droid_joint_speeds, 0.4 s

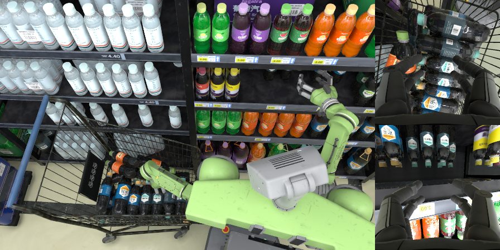R joints -4 -15 84 82 52 -94 -73, 598 -60 1349, 85 46 -25, -48 88 0, 59, tips 18 -38 147, 18 38 146, -18 37 147, -18 -37 147. L joints 73 -7 23 68 39 -109 -16, 198 516 715, 4 -11 -99, -92 -38 0, 60, tips 18 38 147, 18 -38 147, -18 -38 147, -18 38 147. Torso joints 765. Base. Camera -257 151 2432, 44 17 -88, 27 -96 -5

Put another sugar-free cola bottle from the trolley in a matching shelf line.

[0.00, 0.00, 0.00, 0.00, 0.00, 0.00, 0.00, 0.53, 0.000, 0.000, 0.000, 0.000, 0.000, 0.000, 0.000, 0.000, 0.000, 0.000, 0.000, 0.000, 0.15, 0.10, -0.08, 0.03, -0.02, 0.08, -1.23, 0.53, 0.000, 0.000, 0.000, 0.000, 0.000, 0.000, 0.000, 0.000, 0.000, 0.000, 0.000, 0.000, 0.000, 0.000, 0.000, 0.000]
